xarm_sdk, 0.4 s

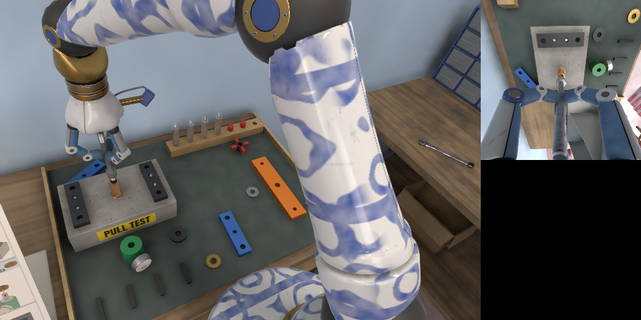R 523 200 970, -1 0 -100, -86 51 1, 6, tips 0 -11 132, 9 6 132, -10 5 132. Base. Camera 42 229 1453, 56 -40 -73, -47 -88 11
arm.set_servo_cartesian([523.2, 199.8, 969.9, 179.3, -0.3, -120.9])
arm.set_gripper_position(38)
arm.move_thumb(0.0, -11.3, 131.5)
arm.move_index(9.5, 5.5, 132.3)
arm.move_middle(-9.9, 5.1, 131.9)
base.move(0.0, 0.0, 0.0)

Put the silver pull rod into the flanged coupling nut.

arm.set_servo_cartesian([523.3, 200.0, 959.6, 179.3, -0.3, -120.9])
arm.set_gripper_position(0)
arm.move_thumb(0.0, -3.6, 126.7)
arm.move_index(-2.5, -1.5, 122.3)
arm.move_middle(1.1, -0.9, 123.9)
